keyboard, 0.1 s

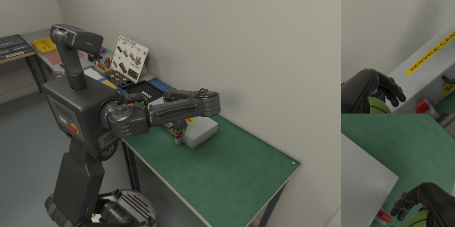R 19 837 914, -23 94 26, 61 35 -71, 15, tips 15 32 124, 23 62 125, 7 62 125, -10 40 66, -22 40 59. L -184 828 1113, 30 93 22, -77 37 -52, 17, tips 15 -31 124, 24 -63 125, 6 -63 125, -10 -40 66, -21 -39 59. Base. Camera 937, -1 62 79, 100 2 0

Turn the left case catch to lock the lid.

R> r1 L> a1 e1
